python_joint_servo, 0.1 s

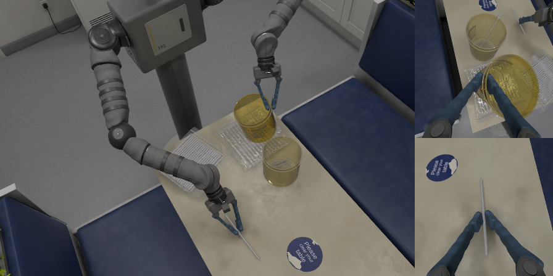R joints 62 24 -77 61 -153 57 29, 775 -183 780, 60 5 -80, 8 -100 0, 6. L joints 112 56 -125 131 75 -57 -104, 504 181 961, 48 -25 -84, -46 -89 0, 4. Camera 1215 -394 2092, -53 21 -82, 53 84 -13
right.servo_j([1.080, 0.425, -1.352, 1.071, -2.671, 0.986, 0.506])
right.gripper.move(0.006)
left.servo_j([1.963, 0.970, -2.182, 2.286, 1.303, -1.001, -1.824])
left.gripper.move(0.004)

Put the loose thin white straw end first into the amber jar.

right.servo_j([1.070, 0.418, -1.351, 1.059, -2.668, 0.969, 0.502])
right.gripper.move(0.008)
left.servo_j([1.964, 0.971, -2.182, 2.286, 1.305, -0.999, -1.826])
left.gripper.move(0.003)
